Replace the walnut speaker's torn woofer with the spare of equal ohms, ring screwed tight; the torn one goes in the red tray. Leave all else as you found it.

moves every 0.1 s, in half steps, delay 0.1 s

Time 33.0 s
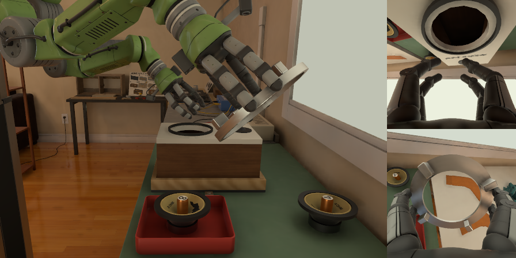C515 R528518350564570467482472406126t519419643i518582642m482582641r482419643e423498405 L508542471571568482524500597039t519527646i518472646m482473646r482527646e391512508

L514500606501476497500
L515500607499476498500
Rt500514505i500476508r500522507 L516500609500478500500
L516500609502478499500
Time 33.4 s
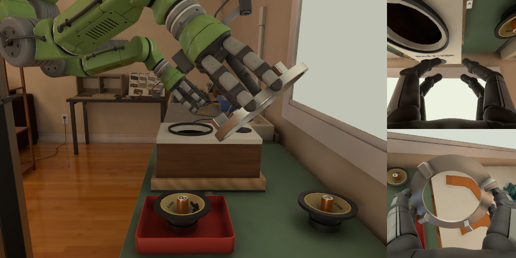C515 R528518350564569467482472406126t519419643i518582642m482582641r482419643e423498405 L511543494573568493508501600039t519527646i518472646m482473646r482527646e390512508

L515504607502476499500
L514510606502476499500
L516518605502478499500
L518528601500478500500
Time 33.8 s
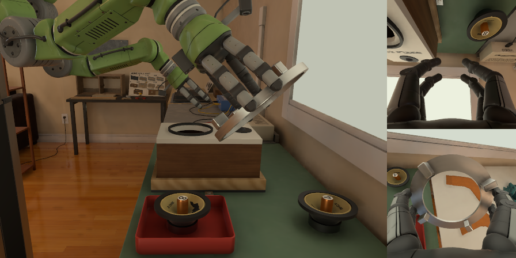C515 R528518350564569467482472406126t519419642i518582642m482582641r482419643e423498405 L514544513574568504495500600039t519527646i518472646m482473646r482527646e392512508

L519546594500480500500
L517560583502482499500
L514570562502486499500
L511574542503490501500
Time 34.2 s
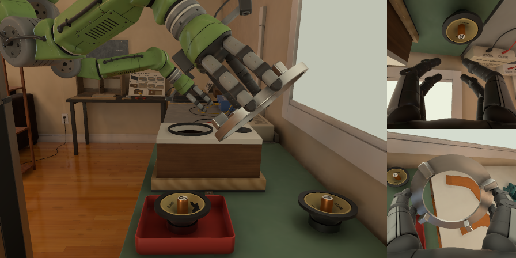C515 R528518350564570467482472406126t519419642i518582642m482582641r482419643e423498405 L519554535572567515480501598039t519527646i518472646m482473646r482527646e398513510

L506564522
L504546507500498500500
L500524500
hold
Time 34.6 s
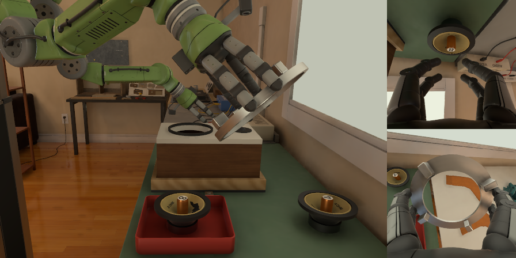C515 R528518350564569467482472406126t519419642i518582642m482582641r482419643e423498405 L521566539572568517477500597039t519527646i518472646m482473646r482527646e401514511

hold
hold
L512516504
L527534507
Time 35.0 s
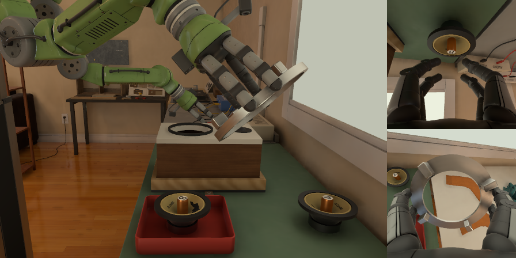C515 R528518350564569467482472406126t519419642i518582642m482582641r482419643e423498405 L521567539572568517477500597039t519527646i518472646m482473646r482527646e401514511

L535544507
L535546507
R498498501 L529540506
L519530505
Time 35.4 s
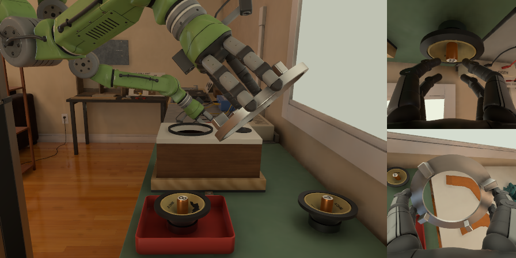C515 R529518350564570467482472406126t519419642i518582642m482582641r482419643e423498405 L528577541572568517477500597039t519527646i518472646m482473646r482527646e410513513

L508516502
hold
hold
Lt500498500i500502500m500503500r500497500
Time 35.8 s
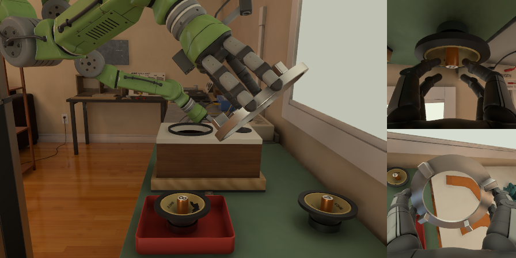C515 R528518350564569467482472406126t519419642i518582642m482582641r482419643e422498405 L530580541572568517477500597039t519527646i518472646m482473646r482527646e414512514

Lt500492500i500508500m500508500r500492500
Lt500489500i500511500m500512500r500488500
Lt500493500i500508500m500507500r500493500
Lt500493497i500511496m500512496r500488496
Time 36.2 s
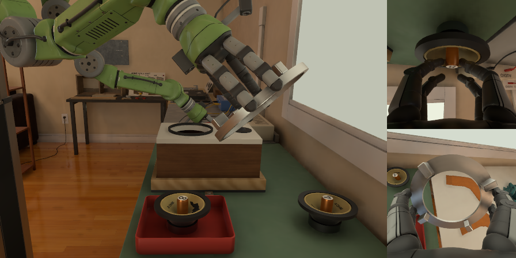C515 R528518350564570467482472406126t519419642i518582642m482582641r482419643e423498405 L530580541572568517477500597024t519520647i518480646m482481647r482519647e414512514

Lt500482491i500526488m500525487r500475487
Lt500471484i500540476m500537476r500463476
Lt500469483i500541474m500530479r500470479
L498496501t500467482i500543472m500530480r500470480
L498484501
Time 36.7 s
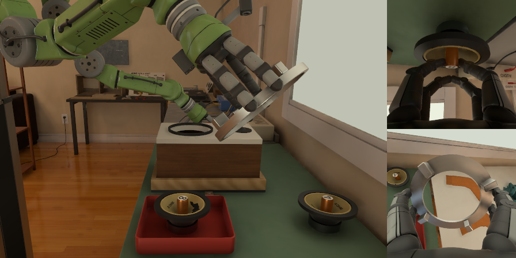C515 R529518350564569467482472406126t519419642i518582642m482582641r482419643e423498405 L530580541572568517477500597019t519517645i518482645m482495640r482505640e414512514

L498470501t499468482
L500452500
L497444499
L497448499
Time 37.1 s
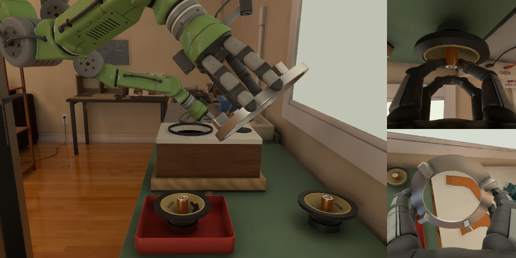C515 R529518350564570467482472406126t519419642i518582642m482582641r482419643e422498405 L530575541571568517477500597019t518517645i518482645m482495641r482505641e413512513

L498458501
L498476501
hold
hold
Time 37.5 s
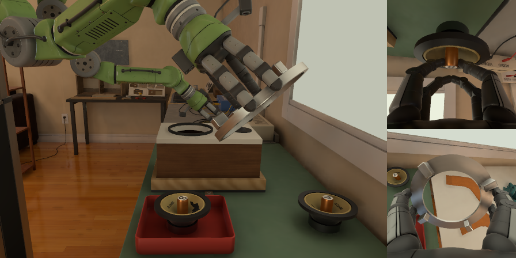C515 R528518350564569467482472406126t519419642i518582642m482582641r482419643e422498405 L530567541572568517477500597019t518517645i518482645m482495641r482505641e411512513

hold
L497474499
L496450500
L496424498
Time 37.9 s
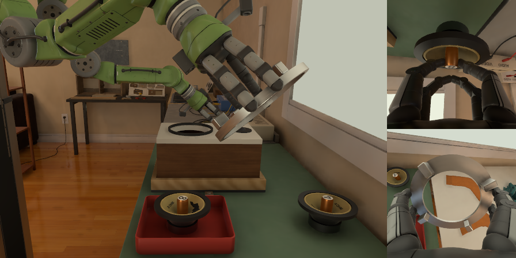C515 R529518350564570467482472406126t519419642i518582642m482582641r482419643e422498405 L530566541571568517477500597019t518517645i518482645m482495641r482505641e411512513

L493410492500502500500
L492398479500504500500
L487400466500508500500
L480414447500512500500
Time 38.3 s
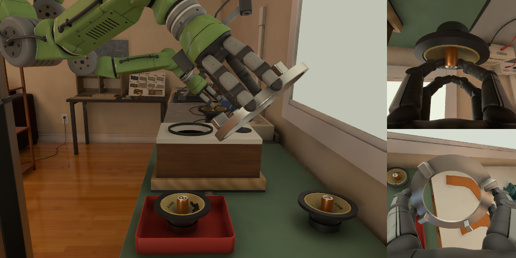C515 R528518350564569467482472406126t519419642i518582642m482582641r482419643e422498405 L530548539572568516478500598019t518517645i518482645m482495641r482505641e409511512

L474430429500516500500
L469450414500520500500
L464468405498524501500
L462484402498524501500
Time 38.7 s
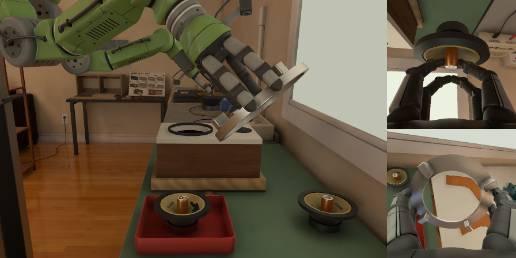C515 R529518350564570467482472406126t519419642i518582642m482582641r482419643e423498405 L525534525573567509488499599019t518517645i518482645m482495641r482505641e404509510

L464492401499524498500
L464498401499524498500
L464498401498524501500
L463498399498524501500t501469483i499544472
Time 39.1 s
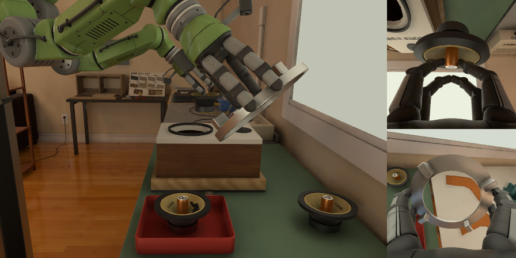C515 R528518350564570467482472406126t519419642i518582642m482582641r482419643e423498405 L518532504574567496505500600019t518517645i518482645m482495641r482505641e397510508

L464496401500524500500i499544472
L463498403500524500500i499544472
L466498408498524501500i499544472
L469512425498520501500i499544472
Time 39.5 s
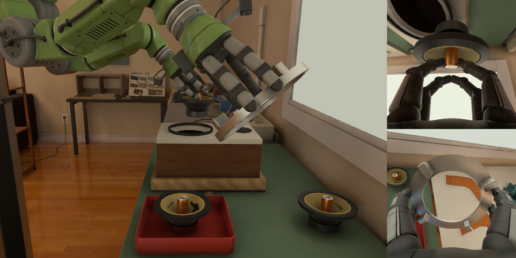C515 R529518350564570467482472406126t519419642i518582642m482582641r482419643e423498405 L511532482572568485522499598019t519517645i518482645m482495641r482505641e393510508

L476528444498514501500t499469483i499544472
L485546467498508501500i499544472
L491556485499504498500i499544472
L493554497
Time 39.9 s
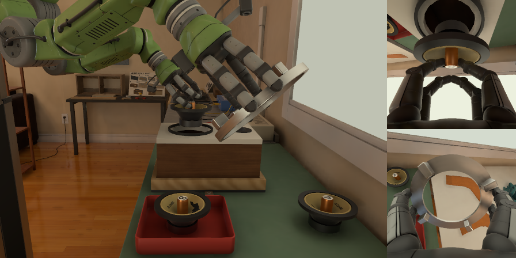C515 R528518350564570467482472406126t519419642i518582642m482582641r482419643e423498405 L507540469570568477532500595019t519517645i518482645m482495641r482505641e390511508

L496540500500502500500i499544471
L497518502
L497502502
hold
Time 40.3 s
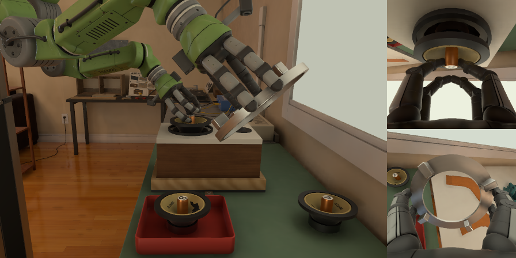C515 R529518350564570467482472406126t519419642i518582642m482582641r482419643e423498405 L507547469570568476533500594019t519517645i518482645m482495641r482505641e390512508

hold
L498510501
L498520501
L498522501
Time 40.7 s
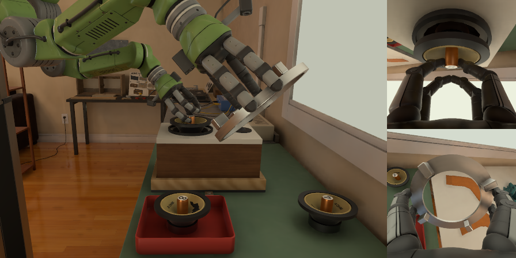C515 R528518350564570467482472406126t519419642i518582642m482582641r482419643e423498405 L507548469570568476533500594019t519517645i518482645m482495641r482505641e390512508

L497514502
L496512500
L496512500
hold
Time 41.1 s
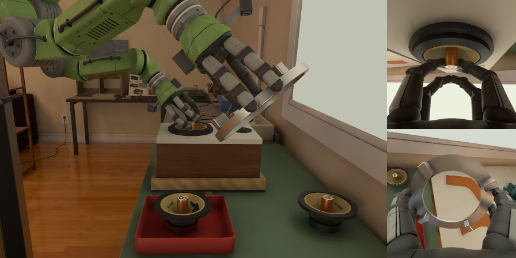C515 R529518350564570467482472406126t519419642i518582642m482582641r482419643e423498405 L507553469570568476533500594019t519517645i518482645m482495641r482505641e390512508

Li499544471
Li499544471
Li499544471
Ri499475508m499480507r499521507 L497502502t500476489i499535481m500523486r500477486
Lt500491497i500513495m500509496r500491496
Lt500501500i500500501m500500501r500500501
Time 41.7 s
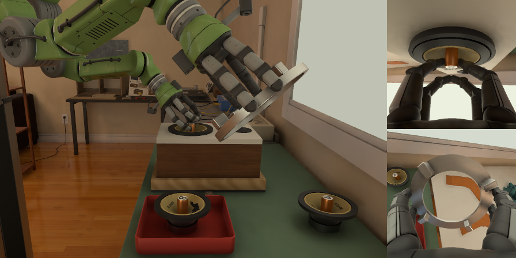C515 R528518350564570467482472406126t519419642i518582642m482582641r482419643e423498405 L507553468570567476533500594019t519517645i518482645m482495641r482505641e390512508

Lt500501500i500499500m500499500r500501500
Lt500501500i500499500m500499499r500501499
Lt500502500i500499500m500499499r500501499
L498498501t500506500i500495500m500492501r500508501
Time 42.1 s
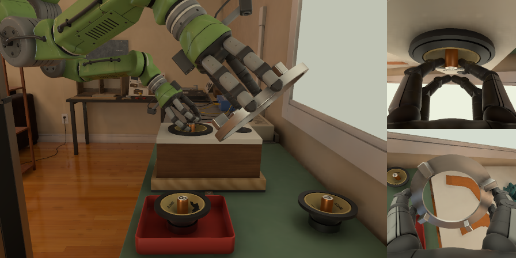C515 R529518350564570467482472406126t519419642i518582642m482582641r482419643e423498404 L507554468570568476533500594024t519520646i518479646m482493642r482507642e390512508

Lt500508500i500491500m500485503r500515503
Lt500505500i500493500m500485504r500515504
Li500498500m500488503r500512503
R496498505 L497494502m500493502r500507502
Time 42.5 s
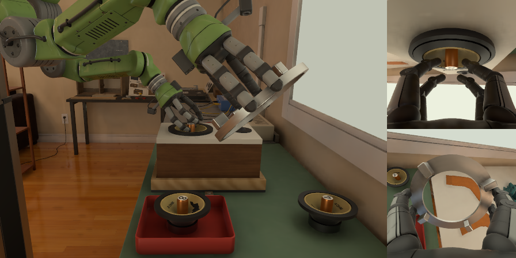C515 R528518350564569467482472406126t519419642i518582642m482582641r482419643e423498405 L507554468570568476533500594039t519527646i518472646m482478645r482522645e390512508

R493502523499496505500 L493476504t500500501
R490506546497492511500 L490456506
R487510571494488517500 L488448514500498500500m500499500r500501500
R482516590495484522500 L487448529500494500500m500499500r500501500
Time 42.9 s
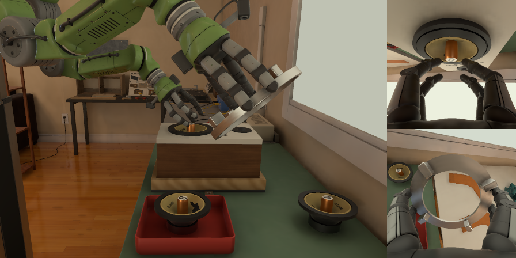C515 R527520356561572469488469406126t519419642i518582642m482582641r482419643e422498406 L506548469570568476533500595038t519527647i518473646m482474646r482526646e389512509

R479518601496480524500 L487458557500486500500
R479518606497480525500 L491466582500480500500
R479520606497478525500 L492478600500474500500
R481520605497478525500 L495488608501472502500t500503499i500497500m500497500r500503500
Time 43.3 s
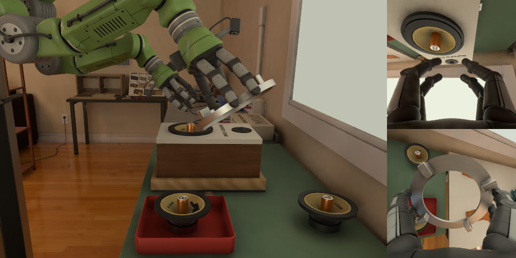C515 R523524378552581473506465407126t519419642i518582642m482582641r482419643e418496409 L503540483572568484522500597038t519527647i518473646m482473646r482527646e385510510

R479522606498478527500 L495492613501470502500t500508499i500492500m500492500r500508500
R479520606499476526500 L497492611500470500500t500513500i500487500m500487500r500513500
R479520606501476525500 L494494611501470502500t500516500i500484500m500484500r500516500
R479522606503476524500 L496494610501472502500t500517500i500482500m500482500r500518500
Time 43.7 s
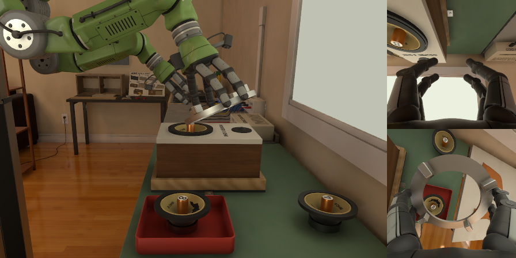C515 R518529400540589479528466410126t519419642i518582642m482582641r482419643e418494411 L503538506573569498502501600058t519538646i518463646m482463647r482537647e381510509

R479520606502476522500 L496494605501472502500t500517500i500482500m500482500r500518500
R481520605502474522500 L497494595501474502500t500517500i500482500m500482500r500518500
R481522605504474523500 L498494574502480499500t500518500i500482500m500482500r500518500
R480522603504476523500 L498496550502486499500t500516500i500483500m500483500r500517500
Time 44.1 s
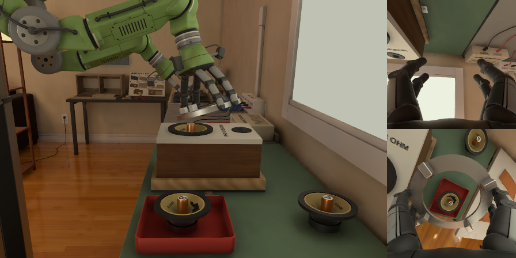C515 R514534422528595485549472417126t519419642i518582642m482582641r482419643e422492414 L502537527571570511484501599104t519560647i518441647m482440647r482560647e383509507

R478522604506474522500 L498498527
R479520606508474521500 Lt500504500i500495500
R481522605508474521500 Lm500499500r500501500
R482524602507472519500 L497500499500498500500
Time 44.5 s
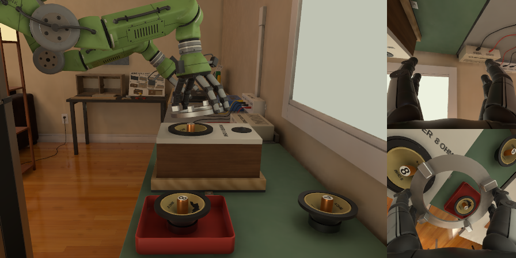C515 R509539445515599492567484427126t519419642i518582642m482582641r482419643e429490419 L502537532571569515479500598126t519574647i518426647m482426647r482574647e384509507

R481530600509470518500 L497500499
R481536593509470518500
R487542571508472514500
R491544547507474508500
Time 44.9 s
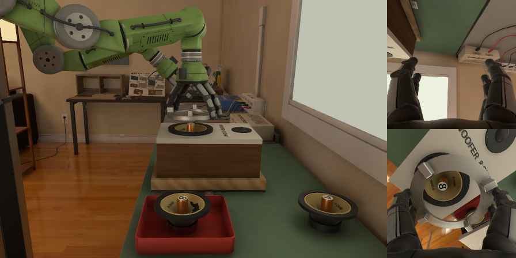C515 R505547465502600497582497443126t519419642i518582642m482582641r482419643e436489427 L502537532570569515479500598126t519574647i518426647m482426647r482574647e384509507

R493542523505480504500
R496536505503484501500
R498520497
hold
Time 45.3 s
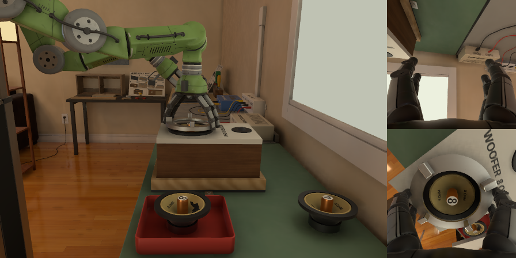C515 R504555470499600499589500455126t519419642i518582642m482582641r482419643e439491429 L502537533570569515479500598126t519574647i518426647m482426647r482574647e384509507

R499498498502500499500
hold
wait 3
L498498497
hold
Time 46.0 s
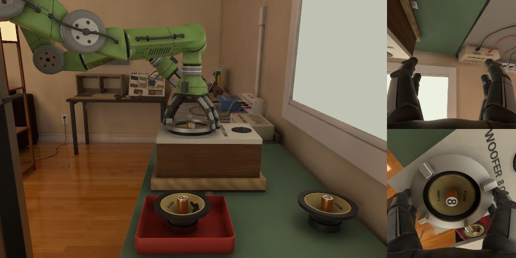C515 R504556470500600500589500455126t519419642i518582642m482582641r482419643e438491429 L502537533570569515479500598126t519574647i518426647m482426647r482574647e384509507

hold
hold
R498502497
R496504498
R496506498
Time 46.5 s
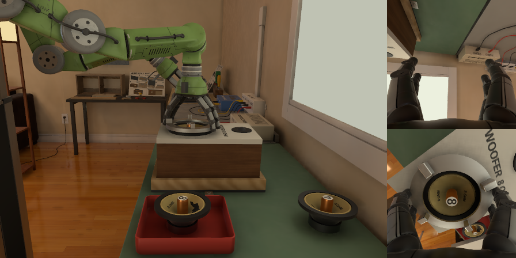C515 R504556470500600500589500455126t519419642i518582642m482582641r482419643e438491429 L502537532570569515479500598126t519574647i518426647m482426647r482574647e384509507

R497506499
R499504498
R499502498500504500500
R499502498499524498500
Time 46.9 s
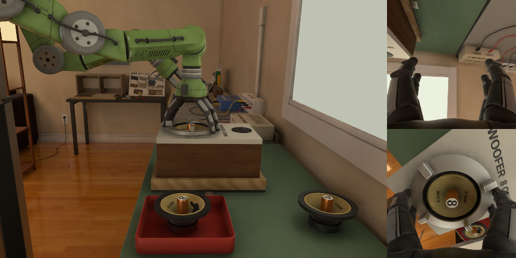C515 R504557469499600500589501455126t519419642i518581642m482582641r482419643e438492429 L502537532570569515479500598126t519574647i518426647m482426647r482574647e384509507

R499502498499548498500
R497502499499574498500
R499502498499594498500
R499502498499606498500
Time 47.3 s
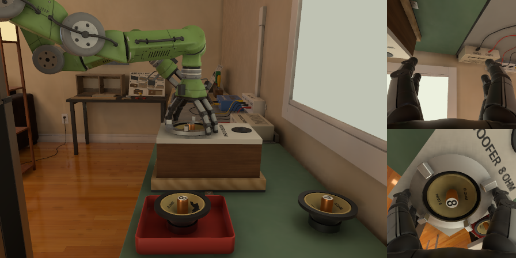C515 R504557469500600500571500429126t519419642i518581642m482582641r482419642e438493429 L501537532570569515479500598126t519574647i518426647m482426647r482574647e384509507

R499502498499608498500t501514505i499476508m499482507r499522508
R499502498500608500500
R499502498500606500500
R499502498497606499500
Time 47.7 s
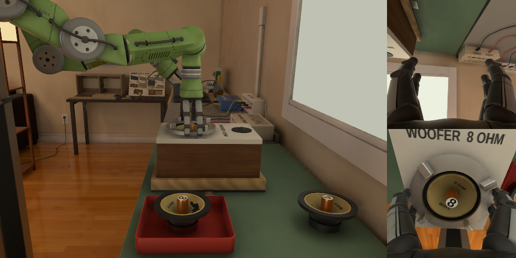C515 R504557469500600501502501400126t519418642i518581642m482582642r482418642e438496429 L501537532570569515479500598126t519574647i518426647m482426647r482574647e384509507

R499502498497606499500
R499502498500606500500
R499502498500608500500
R498502497500606500500
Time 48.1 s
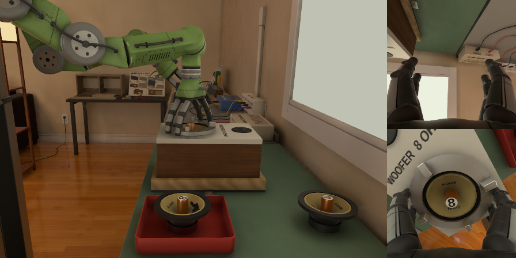C515 R504557470500600500431501427126t520419642i518581642m482582642r482419642e438498429 L501537532570569515479500598126t519574647i518426647m482426647r482574647e384509507

R498502497500606500500
R498502497500606500500
R498502497500606500500
R498502497500606500500t499515506r500523508
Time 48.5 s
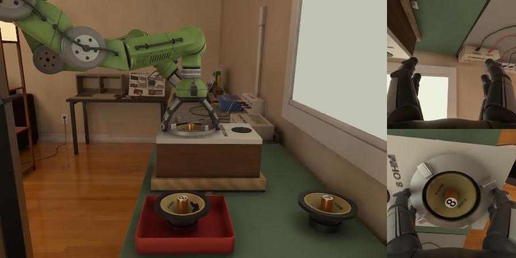C515 R504558470500600500400500506126t520419642i518581642m482582642r482419643e438501429 L502537532570569515479500598126t519574647i518426647m482426647r482574647e384509507

R498502497500606500500
R498502497500606500500
R496502498500606500500
R496502498500606500500
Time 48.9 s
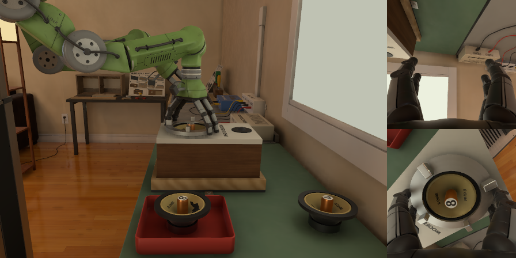C515 R504558470500600500426500567126t519419642i518581642m482582642r482419643e438502429 L502537532570569515479500598126t519574647i518426647m482426647r482574647e384509507

R496502498500606500500
R496502498500606500500
R496502498500606500500
R496502498500604500500
